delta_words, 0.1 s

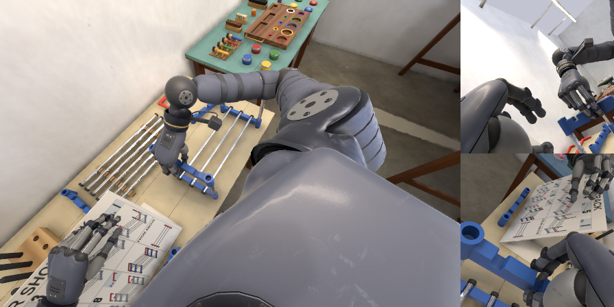R -150 471 196, 0 100 -1, -50 -1 -87, 12, tips 15 31 124, 23 58 126, 5 58 125, -10 43 56, -22 42 51. L -269 421 23, 23 50 83, -13 86 -49, 32, tips 15 -23 124, 23 -70 125, 6 -70 126, -10 -40 66, -21 -39 59. Base. Head -50 63. Camera 684, 0 89 45, 100 0 0

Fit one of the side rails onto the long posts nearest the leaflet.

R down 4 close 12t504527489i497484493m500488494r500500500l500500500 L right 0 open 1t500500500m500500500r500500500l500500500
